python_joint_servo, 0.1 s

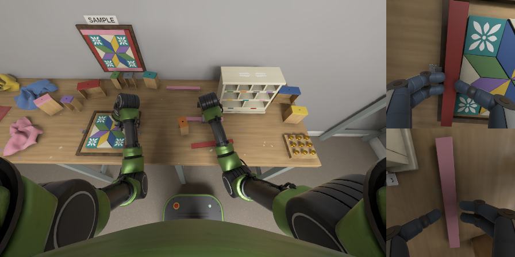R joints -19 15 99 -13 -76 -161, 590 -66 27, 0 0 -100, -100 1 0, 29, tips 0 -24 129, 12 22 131, -12 23 131. L joints 7 11 105 -42 -105 -114, 511 348 34, -1 0 -100, 1 100 0, 15, tips 0 15 129, 12 -17 131, -12 -17 131. Torso joints 598. Base. Head 0 60. Camera 101 1 747, 50 0 -87, 0 -100 0
right.servo_j([-0.340, 0.264, 1.725, -0.228, -1.324, -2.809])
right.gripper.move(0.029)
right.move_thumb(0.000, -0.024, 0.129)
right.move_index(0.012, 0.022, 0.131)
right.move_middle(-0.012, 0.023, 0.131)
left.servo_j([0.129, 0.197, 1.837, -0.725, -1.841, -1.986])
left.gripper.move(0.015)
left.move_thumb(0.000, 0.015, 0.129)
left.move_index(0.012, -0.017, 0.131)
left.move_middle(-0.012, -0.017, 0.131)
torso.move(0.598)
base.move(0.000, 0.000, 0.000)
head.move(0.000, 1.046)

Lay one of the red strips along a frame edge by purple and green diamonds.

right.servo_j([-0.344, 0.263, 1.712, -0.239, -1.314, -2.806])
right.move_thumb(0.000, -0.024, 0.130)
left.servo_j([0.137, 0.195, 1.828, -0.720, -1.828, -1.983])
left.gripper.move(0.000)
left.move_thumb(0.000, 0.009, 0.126)
left.move_index(0.012, -0.012, 0.129)
left.move_middle(-0.012, -0.013, 0.129)
head.move(0.003, 1.046)
